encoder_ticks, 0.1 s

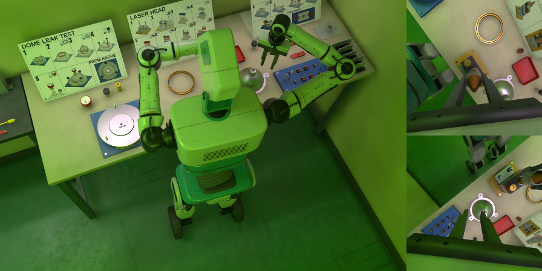R joints 128 75 -100 122 -68 107 89, 329 -333 1111, 0 0 -100, 64 77 0, 35. L joints 104 -7 -85 87 -76 94 167, 339 -114 1062, -1 1 -100, 95 -31 -1, 46. Torso joints 396. Base. Camera -540 285 2506, 39 -16 -91, -28 -96 5
3499,2906,905,3440,1276,3264,3060,35,3230,1968,1080,3034,1183,3120,3944,46,396,0,0,2048

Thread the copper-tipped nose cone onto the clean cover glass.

3499,2906,905,3440,1276,3263,3060,35,3231,1973,1081,3039,1181,3118,3945,33,396,0,0,2048
